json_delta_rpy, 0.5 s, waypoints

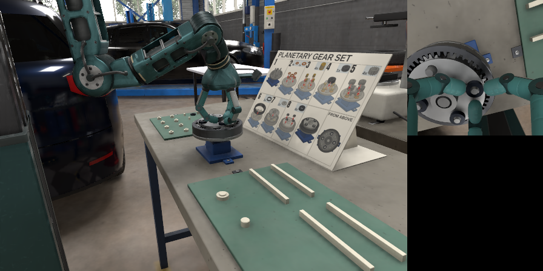R 376 -91 99, 0 0 -100, -85 -53 0, 25, tips 0 -22 137, 18 11 137, -17 10 138. Base. Camera -18 -715 318, 45 83 -32, 87 -49 -5

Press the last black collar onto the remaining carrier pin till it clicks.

{"arm": {"position": {"x": 0.4, "y": 2.4, "z": 4.1}, "rotation": {"roll": 0.0, "pitch": 0.1, "yaw": 0.0}, "grip": 0.23, "thumb": {"thumb_x": 0.0, "thumb_y": -3.4, "thumb_z": 0.3}, "index": {"index_x": 3.7, "index_y": 2.7, "index_z": -0.7}, "middle": {"middle_x": -5.5, "middle_y": 2.6, "middle_z": -0.8}}, "base": {"forward": -0.1, "left": 0.0, "turn_left": 0.0}}
